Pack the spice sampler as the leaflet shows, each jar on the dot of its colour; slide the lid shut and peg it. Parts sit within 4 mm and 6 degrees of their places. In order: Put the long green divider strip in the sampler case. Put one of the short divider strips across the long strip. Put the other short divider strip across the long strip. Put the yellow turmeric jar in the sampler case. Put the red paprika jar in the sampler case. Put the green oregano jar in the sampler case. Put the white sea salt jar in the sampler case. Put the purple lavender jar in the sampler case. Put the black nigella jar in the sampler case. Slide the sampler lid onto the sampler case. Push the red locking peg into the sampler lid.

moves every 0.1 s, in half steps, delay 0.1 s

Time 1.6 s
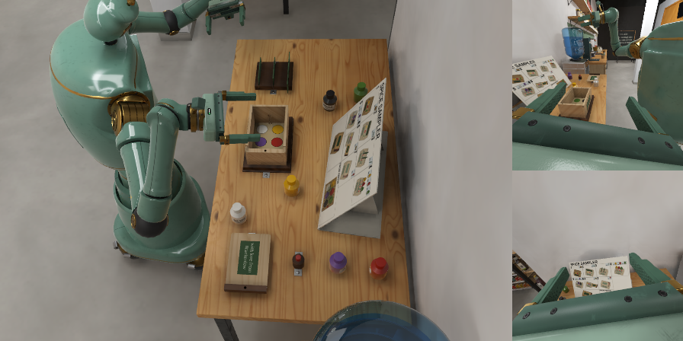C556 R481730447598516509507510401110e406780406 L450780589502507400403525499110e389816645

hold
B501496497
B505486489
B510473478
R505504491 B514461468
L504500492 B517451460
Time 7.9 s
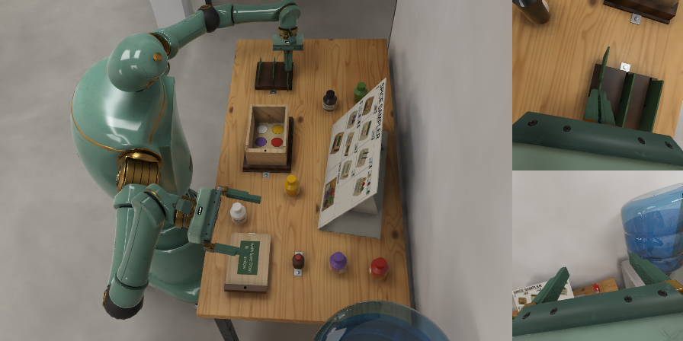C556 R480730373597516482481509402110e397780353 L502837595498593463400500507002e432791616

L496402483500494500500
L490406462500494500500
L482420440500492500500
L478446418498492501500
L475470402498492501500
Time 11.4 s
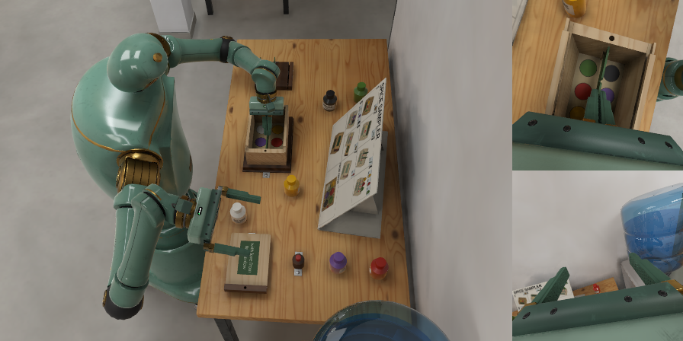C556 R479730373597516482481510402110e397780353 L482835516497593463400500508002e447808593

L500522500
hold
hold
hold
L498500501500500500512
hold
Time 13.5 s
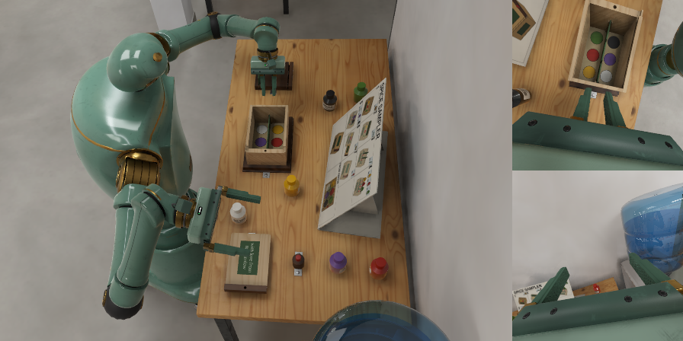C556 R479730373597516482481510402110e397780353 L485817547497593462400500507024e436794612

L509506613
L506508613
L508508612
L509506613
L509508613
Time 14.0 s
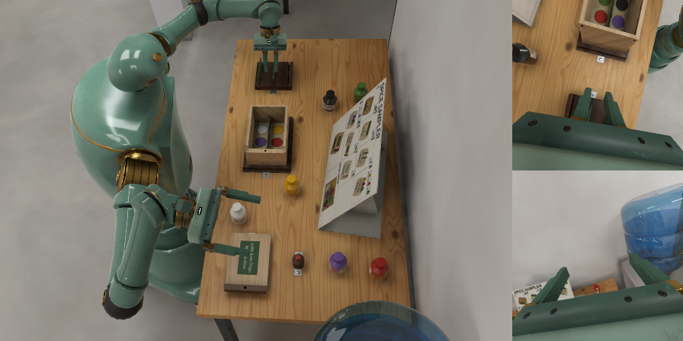C556 R479730373597516482481510402110e396780353 L487819574497593462400500508024e423786622

L507522605
L506542587
L505554560
L503552529
L501538507
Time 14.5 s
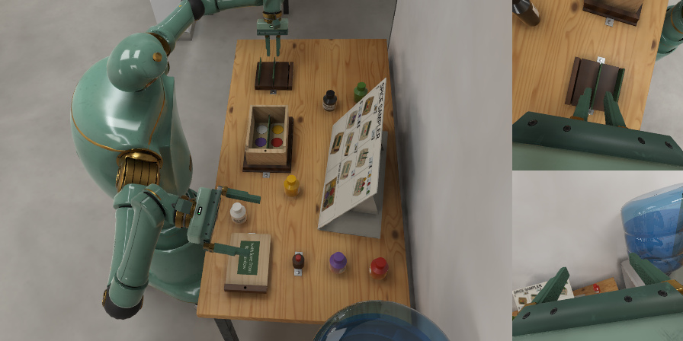C556 R479730373597516482481510402110e396780353 L489825601497593462400500508024e419783624

hold
hold
hold
hold
L499520496
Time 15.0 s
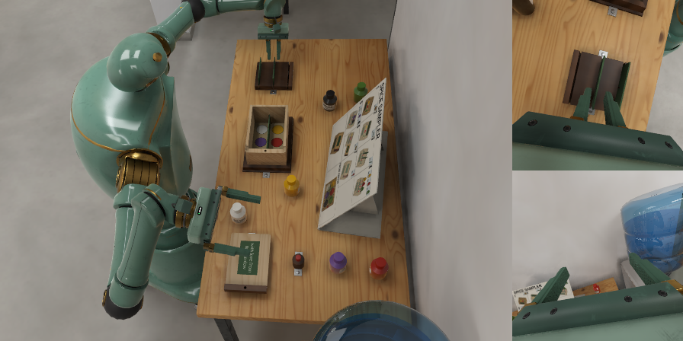C556 R479730373597516482481510402110e397780353 L489831603497593463400500508024e419785624

L498538494
L499544493
L499538493
L499524496
L499508498
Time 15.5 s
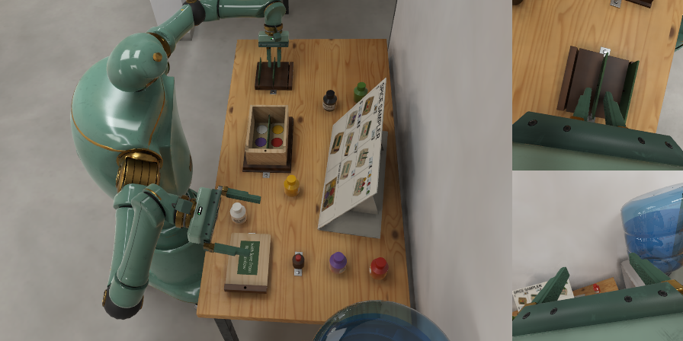C556 R479730373597516482481510402110e397780353 L489840601497593463400500508024e419788623

hold
L498500501500500500476
hold
hold
hold
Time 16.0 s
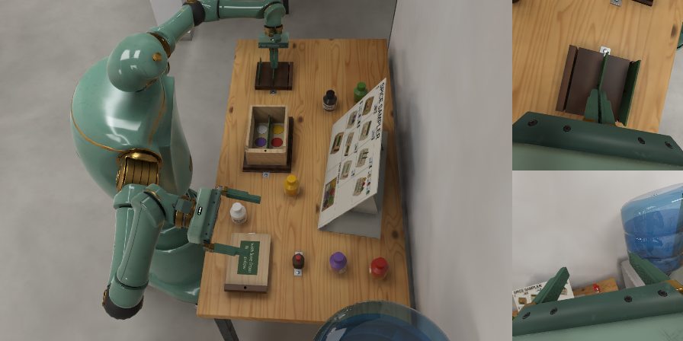C556 R479730373597516482481510402110e397780353 L489841601497593463400500508002e418789623

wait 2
L500468500
L500436497500498500500
L498412491500484500500e493478508
L499404483500472500500
L497408461500466500500
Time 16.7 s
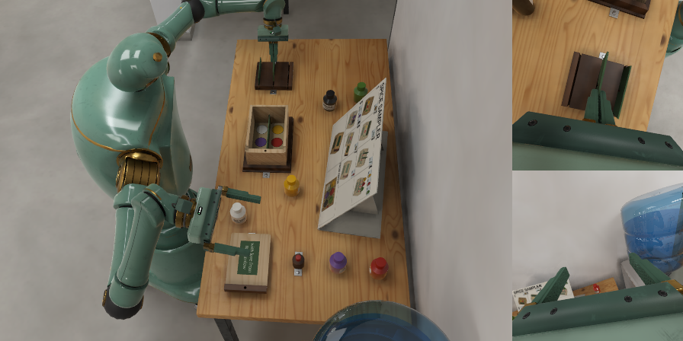C556 R479730373597516482481510402110e397780353 L489832601498593463400500506002e418785624

L494420438498464501500
L491446415498464501500
L488470402500464500500
L487490395500464500500
L486498393497464500500
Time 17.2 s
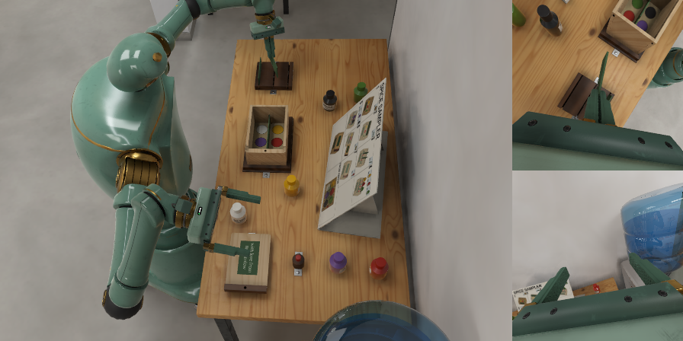C556 R479730373597516482481510402110e396780353 L488813586509593465403500474002e417783625

L486502393497464500500
L486504393497464500500e545542469
L486504393500464500500e557542462
L487504395500464500500e566536454
L487502395500464500500e574528445
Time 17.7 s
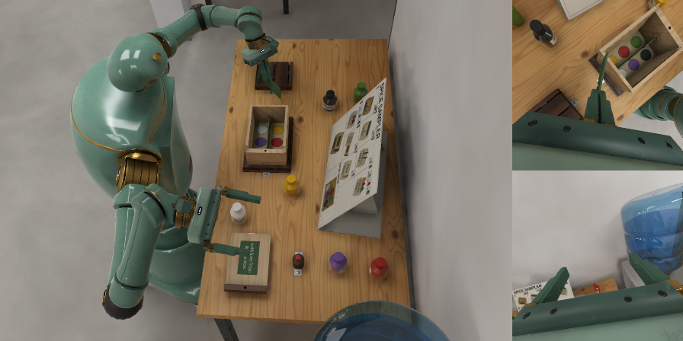C556 R479730373597516482481510402110e397780353 L484813558521593469417500444002e426792618

L486502396500464500500e578514440
L484500394499464498500e581490438
L484502397499464498500e582472436
L485502402498466501500e582460429
L487502410498468501500e575454427
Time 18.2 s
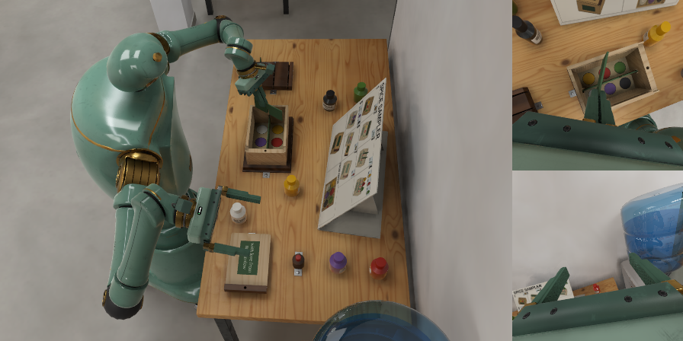C556 R479730373597516482481510402110e397780353 L480814527531593479443501418002e447793602

L490500431500474500500e556460439
L492500452500482500500e536470456
L494500477e516484479
hold
hold
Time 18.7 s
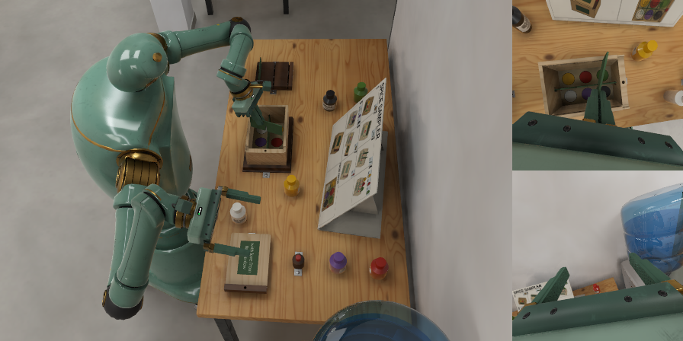C556 R479730373597516482481510402110e397780353 L478814511534593486460500408002e460784588

hold
L500504500
L501512502498500501500e496502508
L501522502e494498512
L500528500499498498500e496496508
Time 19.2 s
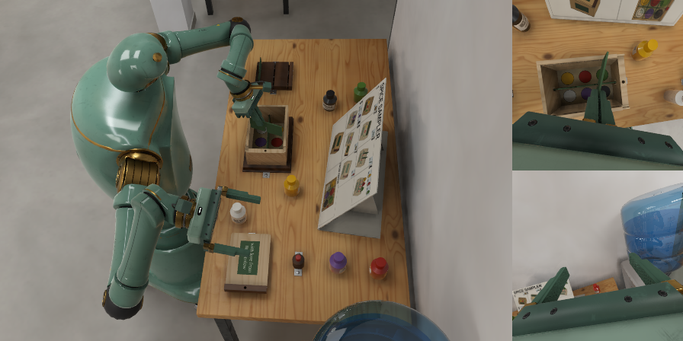C556 R479730373597516482481510402110e397780353 L478816511534593485460500408002e460784589

L499526498499488498500e502492499
L497520497500478500500e508486491
L499520496500468500500e515478480
L499522496500464500500e517474476
L497520497500468500500e515476477
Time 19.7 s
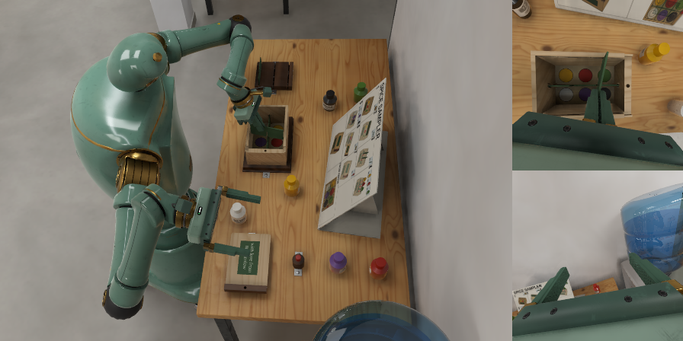C556 R479730373597516482481510402110e397780353 L478822511535593488471499404002e461781588

L499516498500476500500e512480483
L497520500500486500500e507490489
L497524500e502498496
L500530500e500500500
L500534500e500500500
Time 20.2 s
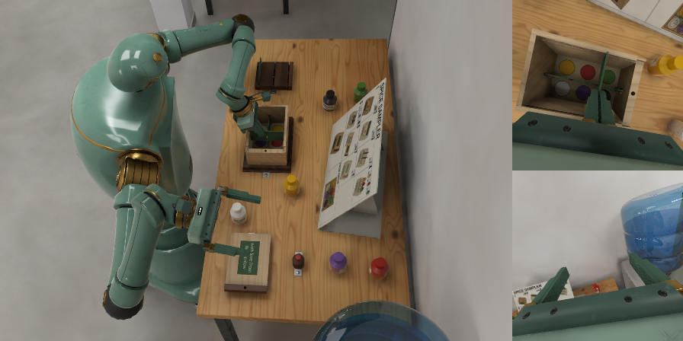C556 R479730373597516482481510402110e397780353 L478828510537593497493499400002e464777584

L498536501e502498499
L497536500e502498496
L498534501e502496496
L500530500e502492496
L500518500e502494496
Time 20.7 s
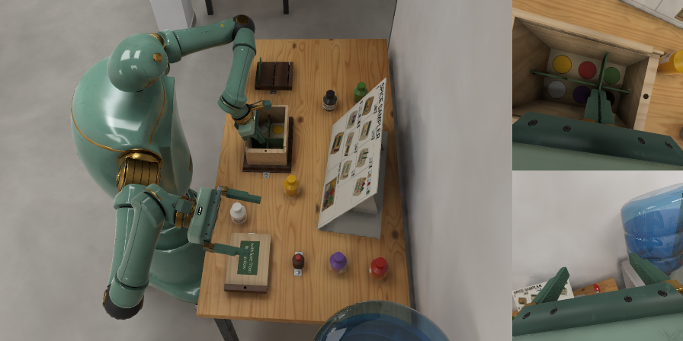C556 R479730373597516482481510402110e397780353 L478838510537593496492499400002e464777583

hold
hold
hold
L498502501501500502512
hold
